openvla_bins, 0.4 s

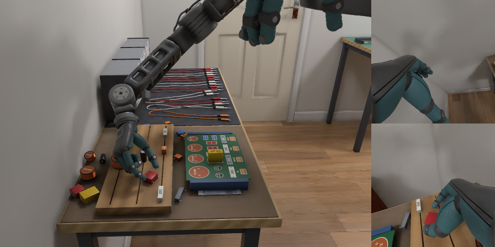R -96 120 782, 62 78 3, -46 40 -79, 26, tips 15 19 124, 15 75 125, 7 44 74, -10 40 66. L 118 -107 327, 1 89 45, 90 -21 38, 96, tips 15 12 123, 21 -106 124, 4 -106 125, -13 -107 122. Base. Camera 514, -1 -89 -45

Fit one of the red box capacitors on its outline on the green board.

128 135 133 127 128 128 70 128 128 128 128 128 128 128 128 128 128 128 128 128 128 128 128 128 128 255 128 128 128 128 128 128 128 128 128 128 128 128 128 128 128
